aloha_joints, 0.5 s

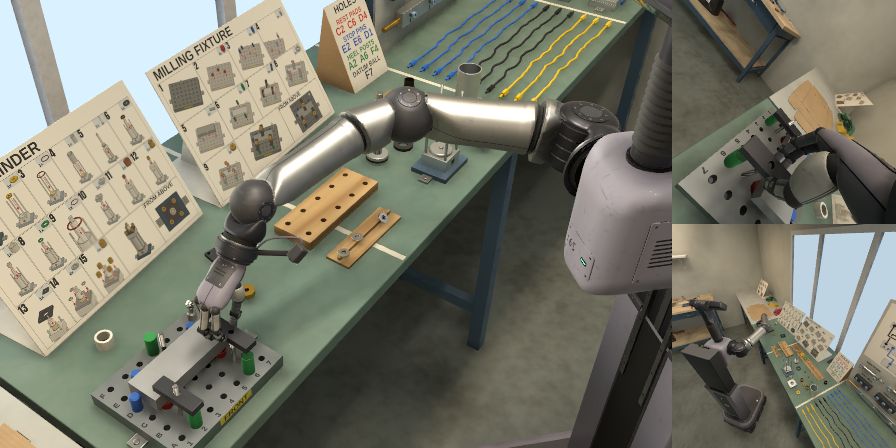R joints 98 22 71 56 -65 -44 -17, 663 -32 937, 0 0 -100, 72 69 0, 18, tips 12 24 104, 20 55 105, 5 55 105, -9 36 47. Torso joints 753. Base. Camera 632 781 1819, -13 -75 -65, -98 18 -1
[1.710, 0.377, 1.231, 0.980, -1.129, -0.775, -0.289, 0.23, 0.012, 0.024, 0.104, 0.020, 0.055, 0.105, 0.005, 0.055, 0.105, -0.009, 0.036, 0.047, 0.753, 0.000, 0.000, 0.000]

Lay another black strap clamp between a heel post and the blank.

[1.677, 0.371, 1.220, 0.970, -1.127, -0.742, -0.303, 0.04, 0.014, 0.044, 0.096, 0.018, 0.043, 0.101, 0.005, 0.045, 0.101, -0.009, 0.037, 0.047, 0.753, 0.000, 0.000, 0.000]
